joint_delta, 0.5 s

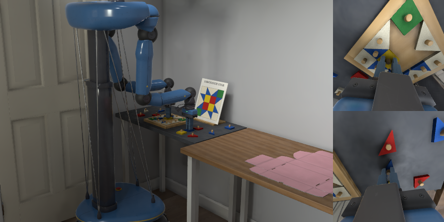R joints 11 -11 106 0 -95 -12, 361 -272 25, 0 0 -100, 0 -100 0, 11. L joints -34 7 89 0 -96 -20, 414 -5 38, 0 0 -100, -81 -59 0, 21. Torso joints 696. Base. Camera -1365 -2098 810, 62 74 -26, 77 -64 0

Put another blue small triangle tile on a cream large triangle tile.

R475505550500446533489 L518498546500456506505 B500500500
